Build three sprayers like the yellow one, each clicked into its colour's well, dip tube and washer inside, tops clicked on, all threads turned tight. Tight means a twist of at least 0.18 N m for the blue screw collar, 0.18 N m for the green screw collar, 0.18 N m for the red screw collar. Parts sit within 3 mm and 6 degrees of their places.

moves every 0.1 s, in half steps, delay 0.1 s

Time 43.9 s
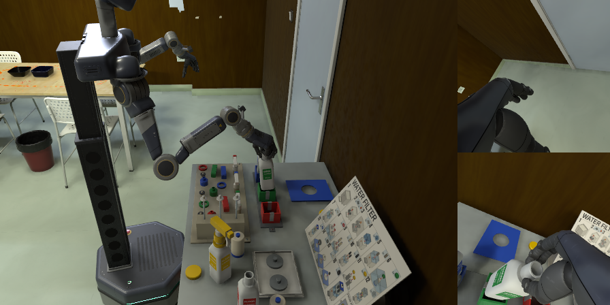C532 R536692546514598514598489483018t516530624i524564626m506563625r490543556l478542551e441683511 L444671733500600500441500419096t515512623i521394624m504394625r487393622l472396602e357652702

R494508495498500501500
R501510502495500504500
R510512510493500507500
R515512514491500509500
R510508510
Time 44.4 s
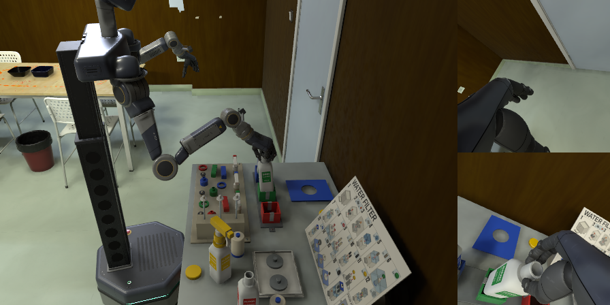C532 R535695546511599511598491483018t516530624i524564626m506563625r490543556l478542551e442682512 L444671733500600500441500419096t515512623i521394624m504394625r487393622l472396602e357652703

hold
hold
hold
hold
R514514512491500509500
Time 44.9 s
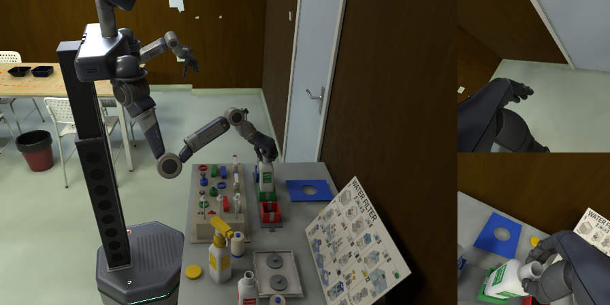C532 R537696547509599508598493484018t516530624i524564626m506563625r490543556l478542551e444681512 L444671733500600500441500419096t515512623i521394624m504394625r487393622l472396602e357652702

R526532526486500515500
R520538520490500510500
R505538506
R496534498i498490496
R495532496
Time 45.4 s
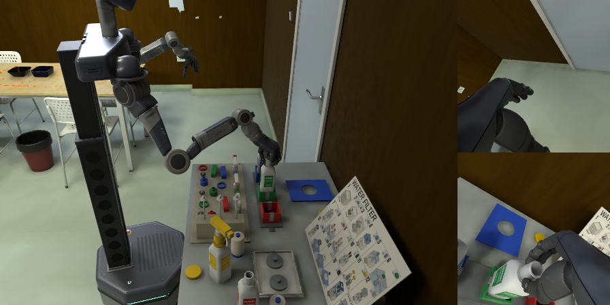C532 R541704551502600501599499484018t516530624i524564626m506563625r490543556l478542551e450679514 L444671733500600500441500419096t515512623i521394624m504394625r487393622l472396602e357652703

R493534497e490506500
R493542497
R494542499i498491498
Rt501514496i499493499m500493498
R496530498t500505499i500498499m500497499
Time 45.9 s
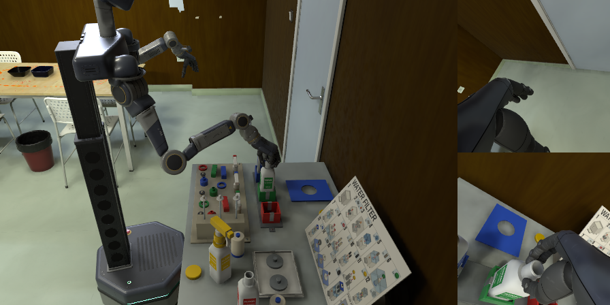C532 R540706551505600501599495484018t516530624i524564625m506563625r490543556l478542551e448680514 L443671733500600500441500419096t515512623i521394624m504394625r487393622l472396602e357652703

R496518498t500499500i500501500m500501500
R499506498t500498500i500502500m500502500
R499496498t500496500i500504500m500503500
R497494500t500496500i500505500m500504500
Rt500496501i500505501m500506501r500500503l501498502
